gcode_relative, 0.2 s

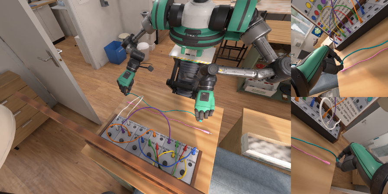R 468 -242 89, 8 -16 -98, 99 -11 9, 0, tips 13 36 124, 16 57 125, 7 44 66, -10 42 58, -21 41 53. L 471 166 92, 8 15 -99, -99 -8 -9, 0, tips 13 -36 124, 16 -57 126, 7 -44 66, -10 -42 59, -22 -41 53. Base. Camera 877 145 635, -57 -37 -73, -46 88 -8

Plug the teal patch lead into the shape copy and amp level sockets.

T1 G91 G1 X10.5 Y-7.1 Z10.8 A8.1 B-0.6 C-0.4 S0.0
T2 G91 G1 X10.5 Y-18.9 Z12.4 A-8.1 B-0.3 C0.4 S0.5
